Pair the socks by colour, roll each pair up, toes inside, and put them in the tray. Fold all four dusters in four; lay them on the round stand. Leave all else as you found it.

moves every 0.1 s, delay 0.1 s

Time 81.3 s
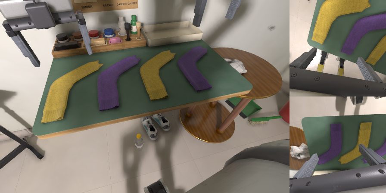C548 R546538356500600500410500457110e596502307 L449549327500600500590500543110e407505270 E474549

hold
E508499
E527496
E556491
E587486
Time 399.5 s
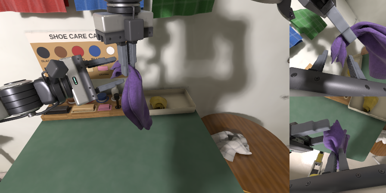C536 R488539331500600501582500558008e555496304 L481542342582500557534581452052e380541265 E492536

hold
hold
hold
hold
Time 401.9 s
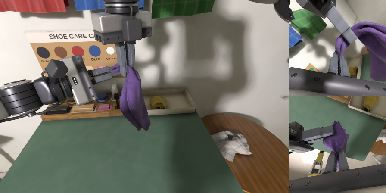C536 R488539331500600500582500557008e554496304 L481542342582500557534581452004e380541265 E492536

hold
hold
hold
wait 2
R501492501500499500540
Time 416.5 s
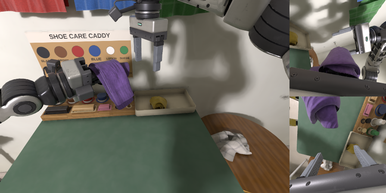C536 R500544355500600500443500582085e553507310 L481542342582500558525410464004e380542265 E492536

Re501500500 L500500500472501480500
L500499500473500481500
L500501500473500481500e500510499
L500500500472500480500
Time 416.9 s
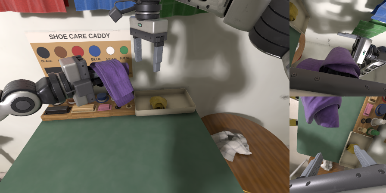C536 R500544355500600500443500582085e553507310 L481542342582500558497400504004e380540265 E492536

L500500499472500480500e500502500
L500499500473500480500
L500500500474500481500
L500501500478500485500
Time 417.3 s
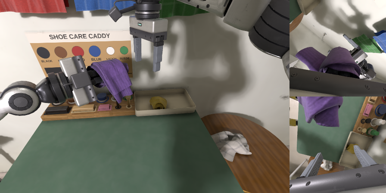C536 R500544355500600500442500582085e553507310 L481542342582500558469416544004e380543265 E492536

L500500500484500489500
L500499500492500494500
hold
hold
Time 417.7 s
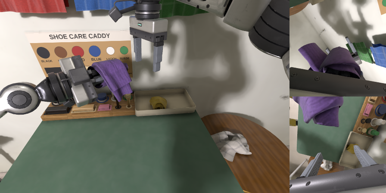C536 R500544355500600500443500582085e553507310 L481542342582500558458431559004e380542265 E492536

L500500500
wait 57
L500500500494500496500
L500500500488500491500
L500500500482500487500
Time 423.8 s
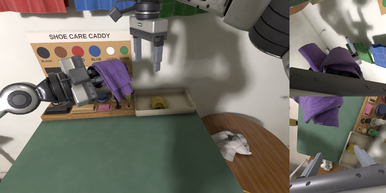C536 R500544355500600500443500582085e553507310 L481542342582500557457434561004e380542265 E492536

L500500500478500484500
L500500500475500482500
L500500500476500483500
L500500500480500486500
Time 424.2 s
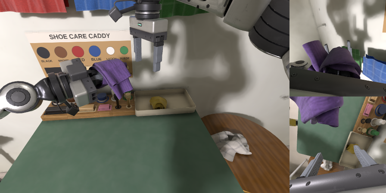C536 R500544355500600500443500582085e553507310 L481542342582500557446467577004e380542265 E492536

L500500500486500490500
L500500500492500494500
hold
hold
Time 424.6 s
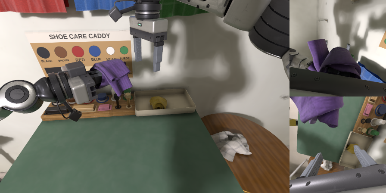C536 R500544355500600500443500582085e553507310 L481542342582500557443494582004e380542265 E492536

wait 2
R497502498
R494504495
R490505493
R488507491
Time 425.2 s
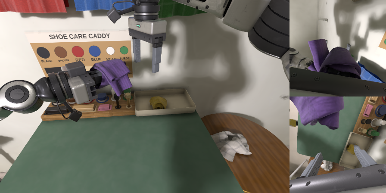C536 R499545354500600500442500582085e553507310 L481542342582500557443494582004e380542265 E492536

R487508490501499500500
R487508491
R489506493500500500500
R492504495
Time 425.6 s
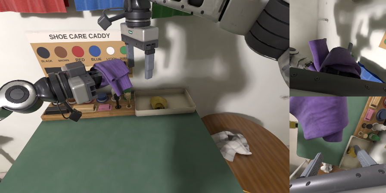C536 R494548351500600501442499581085e552508310 L481542342582500557443494582004e380542265 E492536

R496502497
hold
hold
hold
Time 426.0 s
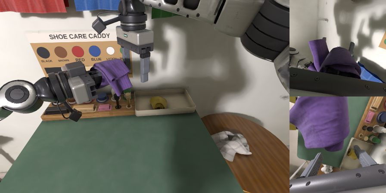C536 R492549349500600500442500582085e551509310 L481542342582500557443494582004e380542265 E492536

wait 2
R498500498
R495500497
R492500495
R490500494
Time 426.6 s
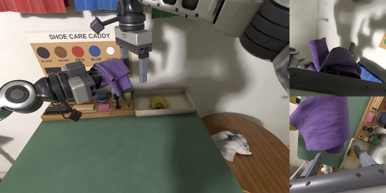C536 R490549348500600500442500582085e550509310 L481542342582500557443494582004e380542265 E492536

R489500493
R490500493
R492500494
R494500496
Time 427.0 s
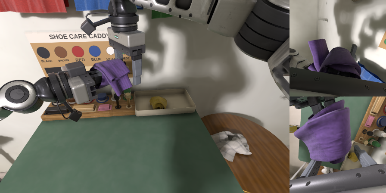C536 R486550345500600500442500582085e547509310 L481542342582500557443494582004e380542265 E492536

hold
hold
R500500500
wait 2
R500500500500501500493
